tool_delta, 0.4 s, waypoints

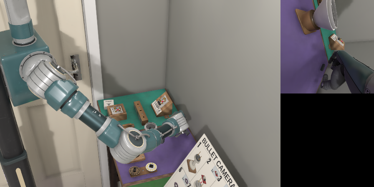R 199 1097 1178, 55 78 29, -46 -1 89, 24, tips 16 19 106, 16 74 107, 6 43 74, -10 40 66, -21 39 59. Base. Camera 1115, 0 60 80, 100 0 0

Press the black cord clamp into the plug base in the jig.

R503500503501501500497t500503500i500497500m500500500r500500500l500500499
